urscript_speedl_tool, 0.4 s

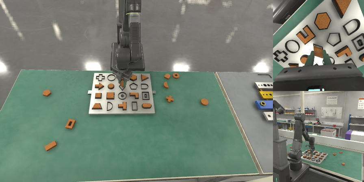R -32 794 643, 0 100 0, 87 0 -49, 28. Base. Camera 853, 6 80 59, 100 -7 0

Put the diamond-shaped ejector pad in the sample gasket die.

speedl(in_tool([-0.003, 0.000, 0.006, 0.00, -0.01, -0.01]), a=5)
rq_move(255)
set_base([0.000, 0.000, 0.000])
